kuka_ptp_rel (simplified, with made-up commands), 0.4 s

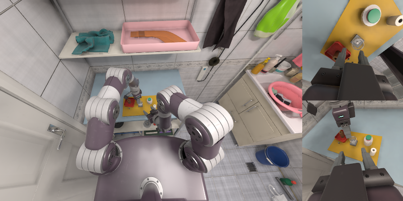R joints -31 23 80 88 0 -69 1, 389 11 964, 73 44 -52, 52 -86 -1, 54. L joints -10 58 23 69 0 31 -48, 518 108 910, 0 0 -100, -85 -52 0, 40. Torso joints 854. Base. Camera 12 -1 1715, 53 -1 -85, -2 -100 0

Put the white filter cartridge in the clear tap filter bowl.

L: PTP_REL {A1 -10.63, A2 0.28, A3 -0.18, A4 -0.58, A5 0.09, A6 0.45, A7 10.55}
